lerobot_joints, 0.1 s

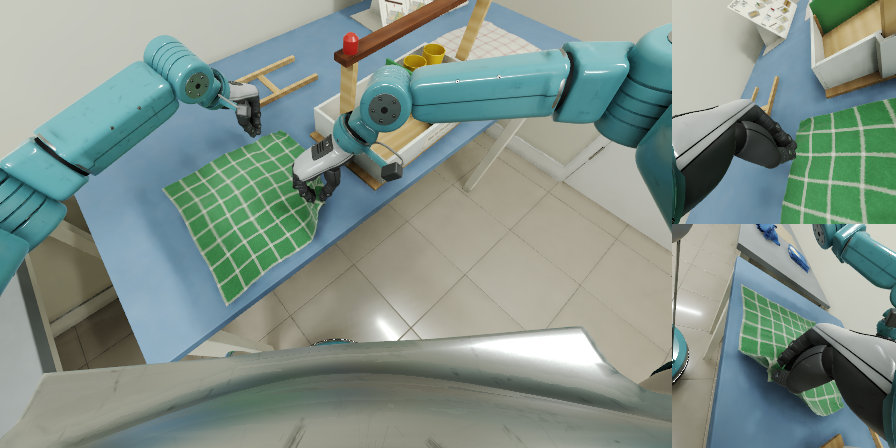R joints 95 27 -103 100 98 -41 -23, 438 5 65, 0 0 -100, 0 100 0, 0, tips 17 41 123, 21 55 124, 4 56 124. L joints 71 30 -64 81 48 -64 28, 633 143 64, -1 0 -100, -94 33 1, 0, tips 14 -40 124, 22 -48 125, 4 -50 125. Torso joints 278. Base. Camera 144 -5 493, 47 -4 -88, -8 -100 0
{"right_j1.pos": 94.8, "right_j2.pos": 26.8, "right_j3.pos": -103.2, "right_j4.pos": 100.3, "right_j5.pos": 97.9, "right_j6.pos": -41.0, "right_j7.pos": -23.0, "right_grip.pos": 0, "right_thumb_x.pos": 16.6, "right_thumb_y.pos": 41.4, "right_thumb_z.pos": 122.6, "right_index_x.pos": 21.2, "right_index_y.pos": 55.4, "right_index_z.pos": 124.4, "right_middle_x.pos": 3.9, "right_middle_y.pos": 56.2, "right_middle_z.pos": 124.4, "left_j1.pos": 70.9, "left_j2.pos": 29.5, "left_j3.pos": -63.9, "left_j4.pos": 81.0, "left_j5.pos": 48.0, "left_j6.pos": -63.8, "left_j7.pos": 28.1, "left_grip.pos": 0, "left_thumb_x.pos": 13.7, "left_thumb_y.pos": -39.8, "left_thumb_z.pos": 124.1, "left_index_x.pos": 21.9, "left_index_y.pos": -48.5, "left_index_z.pos": 125.0, "left_middle_x.pos": 4.5, "left_middle_y.pos": -50.0, "left_middle_z.pos": 125.2, "t1.pos": 277.6, "forward.pos": 0.0, "left.pos": 0.0, "turn_left.pos": 0.0}

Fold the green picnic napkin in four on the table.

{"right_j1.pos": 94.8, "right_j2.pos": 26.8, "right_j3.pos": -103.2, "right_j4.pos": 100.3, "right_j5.pos": 97.9, "right_j6.pos": -41.0, "right_j7.pos": -23.0, "right_grip.pos": 0, "right_thumb_x.pos": 16.7, "right_thumb_y.pos": 51.3, "right_thumb_z.pos": 118.7, "right_index_x.pos": 20.6, "right_index_y.pos": 47.2, "right_index_z.pos": 121.3, "right_middle_x.pos": 4.4, "right_middle_y.pos": 53.7, "right_middle_z.pos": 122.8, "left_j1.pos": 70.9, "left_j2.pos": 29.4, "left_j3.pos": -63.9, "left_j4.pos": 80.9, "left_j5.pos": 47.8, "left_j6.pos": -63.8, "left_j7.pos": 28.2, "left_grip.pos": 0, "left_thumb_x.pos": 14.7, "left_thumb_y.pos": -42.2, "left_thumb_z.pos": 123.5, "left_index_x.pos": 22.4, "left_index_y.pos": -52.4, "left_index_z.pos": 125.5, "left_middle_x.pos": 4.0, "left_middle_y.pos": -51.5, "left_middle_z.pos": 125.2, "t1.pos": 277.6, "forward.pos": 0.1, "left.pos": -0.1, "turn_left.pos": 0.0}
